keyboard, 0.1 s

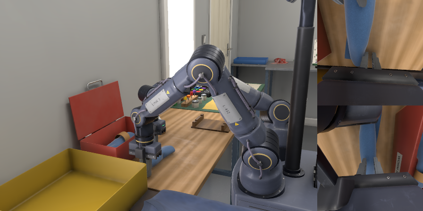R -46 498 1091, 0 100 0, -89 0 46, 21. L -65 541 974, 0 100 0, 89 0 -46, 11. Camera 560, -1 28 96, 100 4 0

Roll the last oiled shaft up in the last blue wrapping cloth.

R> d6 s4 x3
